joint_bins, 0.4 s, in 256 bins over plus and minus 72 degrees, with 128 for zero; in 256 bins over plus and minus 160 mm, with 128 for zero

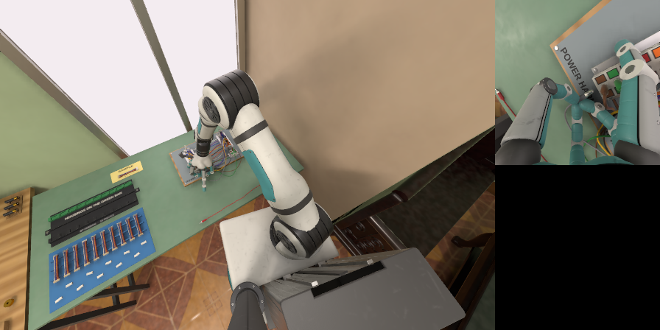R joints -22 45 103 32 41 68, 491 273 27, -22 28 -93, 28 -90 -34, 4, tips 0 -9 132, 89 -29 145, 7 8 133, -6 7 132, -94 -31 144. Torso joints 701. Base. Camera 8 168 832, 50 -16 -85, -29 -96 0

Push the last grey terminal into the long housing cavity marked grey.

128 129 124 127 130 130 0 128 129 127 128 128 128 127 127 128 129 127 128 128 128 128 128 128 128 128
